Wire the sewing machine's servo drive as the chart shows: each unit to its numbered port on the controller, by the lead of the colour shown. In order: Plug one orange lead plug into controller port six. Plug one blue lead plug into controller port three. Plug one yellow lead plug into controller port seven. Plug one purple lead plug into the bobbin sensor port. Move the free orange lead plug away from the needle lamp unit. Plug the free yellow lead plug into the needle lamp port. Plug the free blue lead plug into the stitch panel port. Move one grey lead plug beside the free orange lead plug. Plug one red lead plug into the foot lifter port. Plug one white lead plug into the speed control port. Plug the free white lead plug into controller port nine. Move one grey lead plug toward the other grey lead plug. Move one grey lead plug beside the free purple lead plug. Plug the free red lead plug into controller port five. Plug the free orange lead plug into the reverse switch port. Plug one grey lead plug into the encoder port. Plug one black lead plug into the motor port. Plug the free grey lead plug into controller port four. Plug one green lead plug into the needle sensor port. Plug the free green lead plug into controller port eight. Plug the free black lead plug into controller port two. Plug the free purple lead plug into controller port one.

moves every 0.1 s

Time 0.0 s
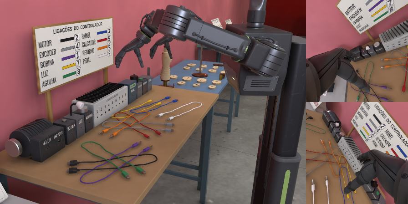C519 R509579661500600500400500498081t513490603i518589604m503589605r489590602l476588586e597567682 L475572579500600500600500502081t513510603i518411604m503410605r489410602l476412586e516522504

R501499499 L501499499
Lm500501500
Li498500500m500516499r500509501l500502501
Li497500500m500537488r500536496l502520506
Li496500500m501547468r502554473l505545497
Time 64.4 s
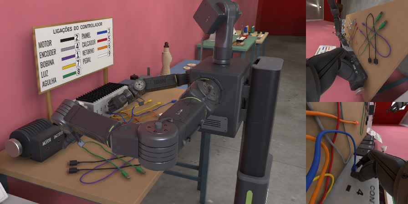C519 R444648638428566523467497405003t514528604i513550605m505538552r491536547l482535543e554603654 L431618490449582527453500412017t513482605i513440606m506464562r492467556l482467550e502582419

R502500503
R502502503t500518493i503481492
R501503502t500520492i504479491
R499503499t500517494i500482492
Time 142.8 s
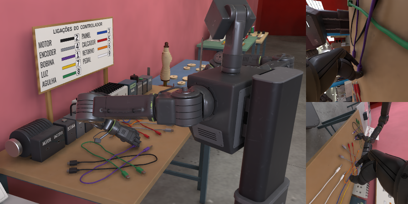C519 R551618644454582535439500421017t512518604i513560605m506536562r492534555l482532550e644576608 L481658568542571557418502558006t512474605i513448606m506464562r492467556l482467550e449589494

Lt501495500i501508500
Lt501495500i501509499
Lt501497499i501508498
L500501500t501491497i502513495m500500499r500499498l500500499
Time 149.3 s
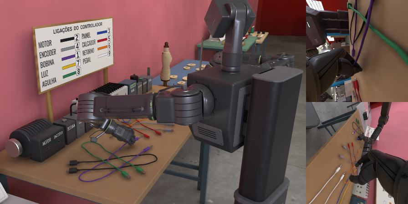C519 R551618644455582535439500421017t512518604i513560605m506536562r492534555l482532550e644575608 L477657569542571557418502557000t507460602i516466602m506462554r492464548l482466543e450590495

Lt507490497i501508496
Lt506496498i500503498m500500501r500500501l500500501
Lt505509502i498490503m500501504r500500503l500500503
Lt505521503i497476504m500501507r500501507l501502506
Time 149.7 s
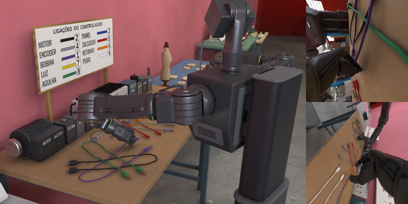C519 R551618644455582535439500421017t512518604i513560605m506536562r492534555l482532550e644575608 L477657569542571557418502557000t507462602i515465602m506463556r492464549l481466545e450590495

Lt506523502i497473503m500500505r500502507l500501504
Li498475503m500500505
Lt502509500i499489500m500501503l500500501
Lm500500503l501500502
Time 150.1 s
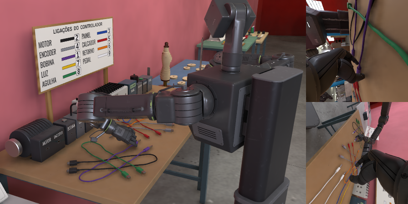C519 R551618644454582535439500421017t512518604i513560605m506536562r492534555l482532550e644575608 L477657569542571557418502557019t513483604i513438605m506464562r492466555l482467548e450590495

hold
hold
hold
hold
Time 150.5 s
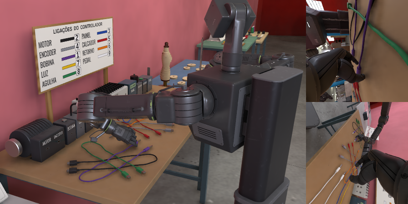C519 R551618644455582535439500421017t512518604i513560605m506536562r492534555l482532550e644575608 L477657569542571557418502557021t513484605i513438605m506463563r492466555l482467550e450590495

hold
L500497498
L499493498
L498485496
L496476494
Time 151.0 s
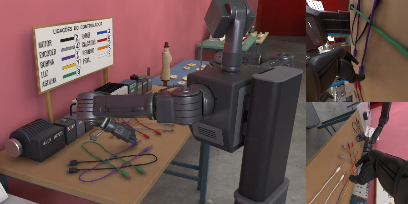C519 R551618644454582535439500421017t512518604i513560605m506536562r492534555l482532550e644575608 L476655569542571557418502557021t513484605i513438605m506463563r492466555l482467550e449589495

L494466490
L491458486
L490459484
L491465486
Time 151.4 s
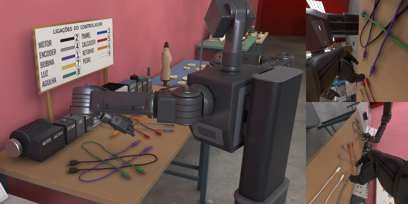C519 R551618644454582535439500421017t512518604i513560605m506536562r492534555l482532550e644575608 L473642565541571557418501557021t513484605i513438605m506463563r492466555l482467550e447582488

L494477490
L497487494
L499494497
hold
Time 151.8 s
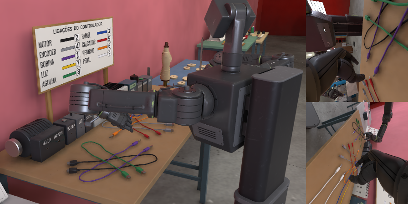C519 R551618644455582535439500421017t512518604i513560605m506536562r492534555l482532550e644575608 L472638563542571557418502557021t513484605i513438605m506463563r492466555l482467550e446579485

hold
hold
L504504502
L508509506
L514516512501501500500
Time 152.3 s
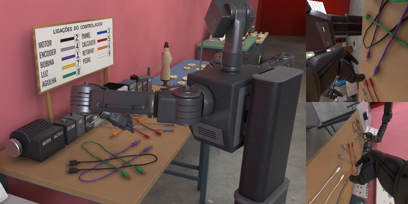C519 R551618644455582535439500421017t512518604i513560605m506536562r492534555l482532550e644575608 L474639564542571557418502558021t513484605i513438605m506463563r492466555l482467550e447579486

L517521516
L517520515e505512522
Re499501501 L513516512e505508518
L509510507500500500500
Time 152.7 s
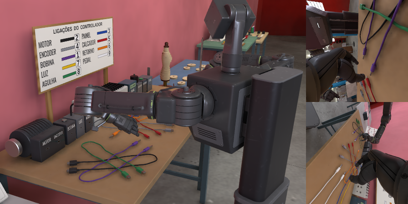C519 R551618644455582535439500421017t512518604i513560605m506536562r492534555l482532550e644576608 L479645570542570557419502558021t513484605i513438605m506463563r492466555l482467550e448583493

hold
L502503500
hold
hold
hold
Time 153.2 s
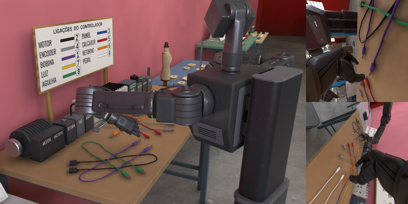C519 R551618644454582535439500421017t512518604i513560605m506536562r492534555l482532550e644575608 L479647570542570557419502558021t513484605i513438605m506463563r492466555l482467550e449584494

hold
L500510499500498500500
L500521500500496500500
L501530502500496500500
L502530503
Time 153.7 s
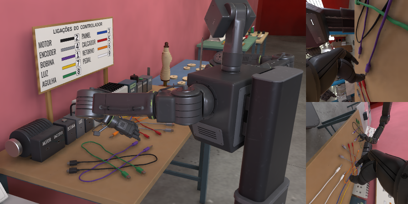C519 R551618644455582535439500421017t512518604i513560605m506536562r492534555l482532550e644575608 L479652571541571558417502556021t513484605i513438605m506463563r492466555l482467550e449587495

L502522502
hold
hold
L500501499
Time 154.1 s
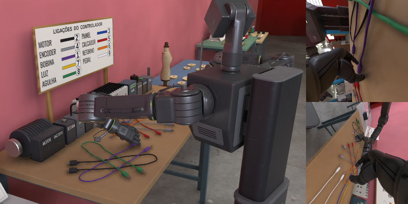C519 R551618644454582535439500421017t512518604i513560605m506536562r492534555l482532550e644575608 L480658572540570558417502555021t512484604i513438605m506463563r492466555l482467550e450590496

hold
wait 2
Lt501494500i500505500
hold
Lt501494500i500505500
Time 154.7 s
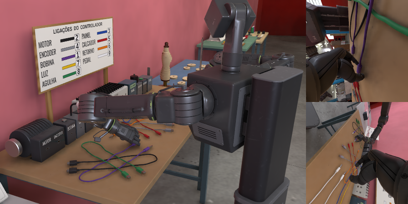C519 R551618644455582535439500421017t512518604i513560605m506536562r492534555l482532550e644575608 L480658572540571559417502555016t511481605i513441605m506463563r492466555l482467550e450590496

Lt501495500i500505500
Lt501495500i500505500
Li500505500
Lt502495500i501506500
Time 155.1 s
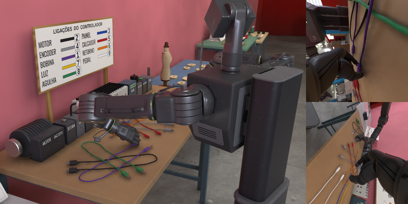C519 R551618644454582535439500421017t512518604i513560605m506536562r492534555l482532550e644575608 L480658572540571558417502555009t511476605i513446606m506463563r492466555l482467550e450590496

Lt502495500i501506500
Lt501495500i501507500
L500500499t501495500i501508500
Lt501496499i501506498
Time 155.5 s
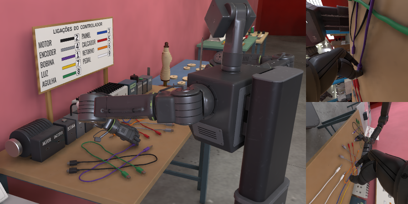C519 R551618644454582535439500421017t512518604i513560605m506536562r492534555l482532550e644575608 L480658572540571558417502555004t512473605i513449607m506463563r492466555l482467550e450590496

Lt501491497i502512496m500500498r500500499l500500499
Lt502485494i503516493m500500497r500500497l500500498
Lt502484494i503517493
Lt502484494i503518493m500500497l501500498
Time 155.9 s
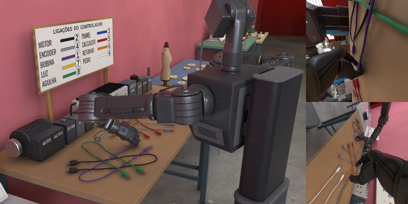C519 R551618644454582535439500421017t512518604i513560605m506536562r492534555l482532550e644575608 L480658572540571558417502555002t512471604i513450606m506463560r492466553l482467548e450590496

Lm500500497r500500498l501500498
L500497499r500500498
L500493499m500500497r500500498l500500498
L500486499t502487496i503516494r500500498l500500498
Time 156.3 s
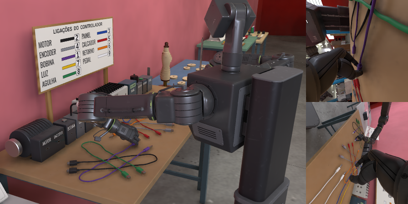C519 R551618644455582535439500421017t512518604i513560605m506536562r492534555l482532550e644575608 L480657572540571558417502555002t512471604i513451606m506463557r492467551l483467546e450590496

L500477499t501491498i502511497m500500498r500500498
L500466498t501492498i502509497m500500498r500499498l500499498
L500458499i501509497l500499499
L500460499
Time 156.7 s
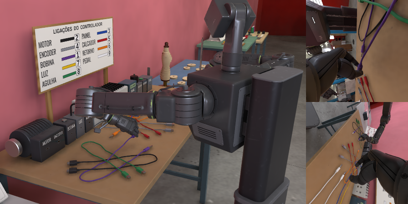C519 R551618644454582535439500421017t512518604i513560605m506536562r492534555l482532550e644575608 L480648572540571558416502555003t512473605i514451606m506463555r492466549l482466544e449585494

L500467499r499499500e498479497
L500479499e499488499
Le500494499
Lr500499500
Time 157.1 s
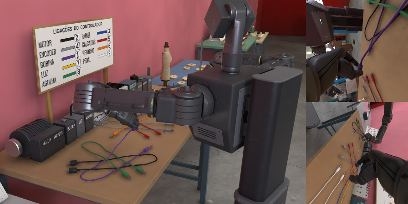C519 R551618644455582535439500421017t512518604i513560605m506536562r492534555l482532550e644575608 L480639572540571558416502555003t512473605i513451606m506463554r491465549l482466544e448580493

hold
L501499498
hold
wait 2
L497500498500496500500t502488496i502511496
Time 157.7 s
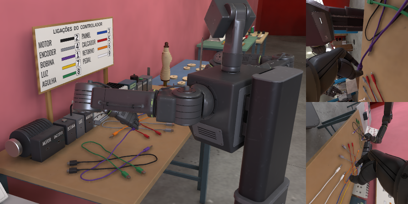C519 R551618644455582535439500421017t512518604i513560605m506536562r492534555l482532550e644575608 L480639572540571558417502555003t512473605i513451606m506463554r491464549l482466544e448580492

L494499497500492500500t502487496i502512496m500500499r500500499
L490499495500486500500l500499499
L486499494500482500500r500499499
L484499493500479500500
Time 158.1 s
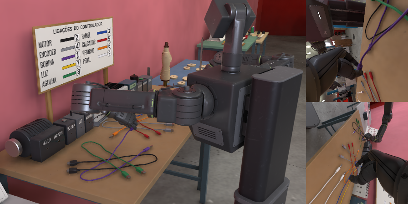C519 R551618644454582535439500421017t512518604i513560605m506536562r492534555l482532550e644575608 L478639571534571562411502546003t512472605i513451606m506463554r491465548l482465543e447579487

L484499493500478500500
L484499493500477500500
L484499493500477500500
L483498493501477500500
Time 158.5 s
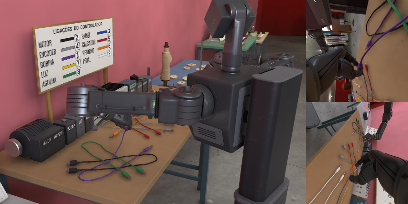C519 R551618644454582535439500421017t512518604i513560605m506536562r492534555l482532550e644575608 L471639569515571569402502519003t512472605i513451606m506463553r492464547l482465543e445578478

Re500501501 L483498494501477500500e499493476
L483498494501477500500
L483499494500477500500
L483499494500477500500
